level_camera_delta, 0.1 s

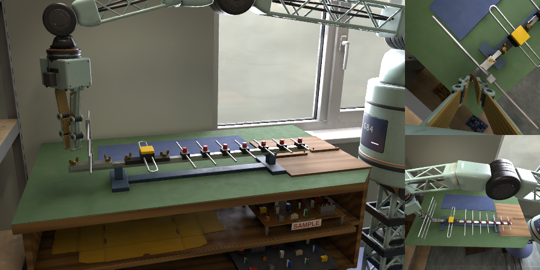R -375 351 1075, -1 100 0, 81 1 -59, 18. Base. Camera 1293, 0 29 96, 100 0 0

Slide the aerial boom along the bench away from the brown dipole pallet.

R501445500500500500500 B500500500
